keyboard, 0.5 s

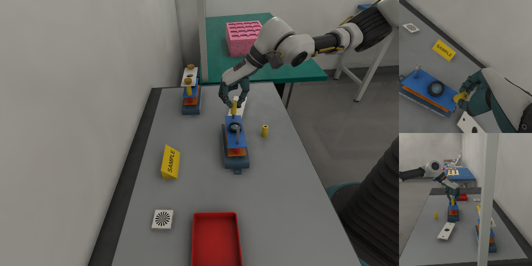R 84 393 571, 0 100 0, -100 0 2, 12, tips 15 31 124, 24 58 125, 6 60 125, -10 41 58, -21 41 52. Base. Camera 538, -5 67 74, 100 7 0

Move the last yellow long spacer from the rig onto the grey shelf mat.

> d6 r51 w3 x12 thumb 0 2 -1 middle 0 -1 0 ring -1 1 -1 little -1 1 -2
